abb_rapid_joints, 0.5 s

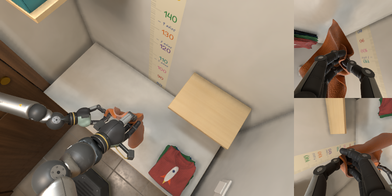R joints 141 30 -110 103 -73 -6 -18, 661 -153 536, 78 -5 -62, -62 -1 -78, 0, tips 0 -5 143, 23 1 144, 0 13 147, -23 2 144. L joints 93 44 -108 117 -15 -34 -1, 642 27 256, 72 -50 -47, 65 73 22, 3, tips 0 7 142, 23 -2 144, 0 -13 148, -23 -4 145. Torso joints 744. Base. Camera 560 -288 1176, 28 21 -94, 62 -79 1
T_ROB_R: MoveAbsJ [141.1,30.3,-110.2,103.3,-72.6,-6.0,-18.2], vmax, fine, tool0;
T_ROB_R: g_MoveTo 0.0;
T_ROB_R: Set_thumb [0.0,-4.9,143.1];
T_ROB_R: Set_index [23.0,1.2,143.6];
T_ROB_R: Set_middle [0.0,12.8,147.1];
T_ROB_R: Set_ring [-23.0,2.5,143.8];
T_ROB_L: MoveAbsJ [93.0,44.4,-108.2,116.5,-15.1,-34.4,-0.9], vmax, fine, tool0;
T_ROB_L: g_MoveTo 2.9;
T_ROB_L: Set_thumb [0.0,7.3,142.2];
T_ROB_L: Set_index [23.0,-2.3,144.0];
T_ROB_L: Set_middle [0.0,-13.2,147.6];
T_ROB_L: Set_ring [-23.0,-3.6,144.9];
Set_torso [744.1];
Set_base [0.0,0.0,0.0];

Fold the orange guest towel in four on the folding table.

T_ROB_R: MoveAbsJ [144.3,24.6,-111.5,98.2,-72.1,-1.9,-18.4], vmax, fine, tool0;
T_ROB_R: Set_thumb [0.0,5.0,138.2];
T_ROB_R: Set_index [23.0,1.4,143.1];
T_ROB_R: Set_middle [0.0,0.7,142.9];
T_ROB_R: Set_ring [-23.0,1.4,143.2];
T_ROB_L: MoveAbsJ [83.2,39.2,-108.2,112.8,1.5,-36.9,-3.3], vmax, fine, tool0;
T_ROB_L: g_MoveTo 0.0;
T_ROB_L: Set_thumb [0.0,0.2,139.2];
T_ROB_L: Set_index [23.0,-3.2,144.0];
T_ROB_L: Set_middle [0.0,-2.3,143.6];
T_ROB_L: Set_ring [-23.0,-2.4,143.8];
Set_base [0.1,0.1,0.0];
